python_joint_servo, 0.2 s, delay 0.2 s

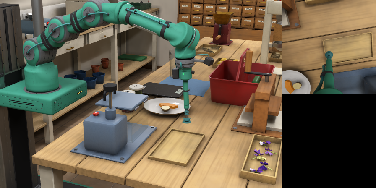R joints 12 55 1 48 -25 85 -36, 800 -152 57, 8 -2 -100, 0 -100 2, 40. Torso joints 530. Camera 1153 -1427 612, -37 87 -32, 92 39 0
arm.servo_j([0.203, 0.957, 0.021, 0.830, -0.432, 1.487, -0.636])
arm.gripper.move(0.040)
torso.move(0.530)

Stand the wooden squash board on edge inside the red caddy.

arm.servo_j([0.245, 1.218, -0.092, 0.536, -0.498, 1.648, -0.735])
